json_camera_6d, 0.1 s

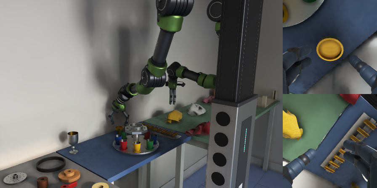R 206 46 1721, -1 98 21, -2 21 -98, 47, tips 0 -33 146, 12 31 147, -12 31 147. L -143 185 1644, 1 94 34, -99 -4 12, 65, tips 0 42 146, 12 -41 147, -12 -39 147. Base. Camera 1410, 1 -98 -21
{"right": {"position": [0.206, 0.046, 1.721], "rotation": [1.000, 0.014, -0.013, -0.016, 0.212, -0.977], "gripper": 0.047, "thumb": [0.000, -0.033, 0.146], "index": [0.012, 0.031, 0.147], "middle": [-0.012, 0.031, 0.147]}, "left": {"position": [-0.143, 0.185, 1.644], "rotation": [-0.126, 0.337, -0.933, -0.992, -0.036, 0.121], "gripper": 0.065, "thumb": [0.000, 0.042, 0.146], "index": [0.012, -0.041, 0.147], "middle": [-0.012, -0.039, 0.147]}, "base": [0.000, 0.000, 0.000]}

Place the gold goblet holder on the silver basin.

{"right": {"position": [0.205, 0.046, 1.720], "rotation": [1.000, 0.014, -0.013, -0.016, 0.213, -0.977], "gripper": 0.047, "thumb": [0.000, -0.033, 0.146], "index": [0.012, 0.032, 0.147], "middle": [-0.012, 0.031, 0.147]}, "left": {"position": [-0.143, 0.193, 1.647], "rotation": [-0.138, 0.342, -0.929, -0.990, -0.041, 0.132], "gripper": 0.060, "thumb": [0.000, 0.041, 0.146], "index": [0.012, -0.039, 0.147], "middle": [-0.012, -0.038, 0.147]}, "base": [0.000, 0.000, 0.000]}
